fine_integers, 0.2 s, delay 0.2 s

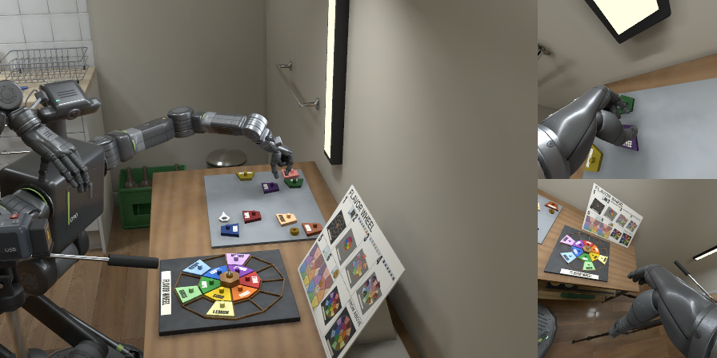R 266 -273 394, -1 1 -100, 100 0 -1, 96, tips 15 -12 123, 21 106 124, 4 106 125, -13 107 122, -28 104 102. L 575 517 94, -1 -1 -100, -58 -81 1, 16, tips 15 -25 124, 15 -69 125, 7 -44 74, -10 -40 66, -22 -39 60. Base. Camera 1083 -1360 997, -26 87 -43, 96 28 -1
26574,-27306,39428,-22136,-22168,8,9600,1498,-1204,12306,2110,10566,12424,395,10634,12532,-1254,10671,12162,-2816,10438,10222,57507,51651,9437,29832,-9606,-93,1637,1496,-2499,12423,1527,-6902,12533,665,-4372,7365,-982,-3997,6579,-2165,-3923,5957,0,0,0

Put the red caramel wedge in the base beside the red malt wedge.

26585,-27265,39427,-22125,-22156,11,9600,1492,-1200,12307,2112,10562,12425,393,10631,12533,-1256,10666,12164,-2816,10434,10224,56965,64312,8903,30897,-5510,8,1644,1518,-2540,12426,1545,-6816,12524,661,-4381,7385,-985,-3989,6577,-2147,-3926,5965,-10,4,0
